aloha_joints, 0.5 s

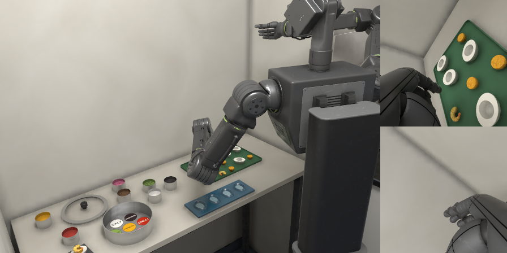R joints 129 37 -98 125 -136 62 10, 503 17 655, 51 86 -2, 83 -50 -25, 81, tips 13 -10 103, 18 89 104, 3 90 105, -11 90 102, -24 88 86. L joints 8 30 -12 102 43 -62 -49, 514 238 112, 29 19 -94, -55 84 0, 60, tips 13 11 103, 13 -88 104, 5 -36 62, -8 -34 56, -18 -33 50. Torso joints 901. Base. Camera -883 573 871, 90 -16 -40, -20 -98 -6
[0.135, 0.519, -0.201, 1.772, 0.758, -1.084, -0.863, 0.74, 0.013, 0.011, 0.103, 0.013, -0.088, 0.104, 0.005, -0.036, 0.062, -0.008, -0.034, 0.056, -0.018, -0.033, 0.050, 2.257, 0.649, -1.702, 2.182, -2.374, 1.074, 0.174, 1.00, 0.013, -0.010, 0.103, 0.018, 0.089, 0.104, 0.003, 0.090, 0.105, -0.011, 0.090, 0.102, -0.024, 0.088, 0.086, 0.901, 0.000, 0.000, 0.000]

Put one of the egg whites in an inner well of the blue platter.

[0.281, 0.474, -0.297, 1.631, 0.830, -1.089, -1.002, 0.47, 0.013, -0.007, 0.104, 0.013, -0.074, 0.106, 0.005, -0.036, 0.062, -0.008, -0.034, 0.057, -0.017, -0.033, 0.050, 2.256, 0.650, -1.702, 2.181, -2.375, 1.073, 0.173, 1.00, 0.013, -0.010, 0.103, 0.018, 0.089, 0.104, 0.003, 0.090, 0.105, -0.011, 0.090, 0.102, -0.024, 0.088, 0.086, 0.901, 0.000, 0.000, 0.000]
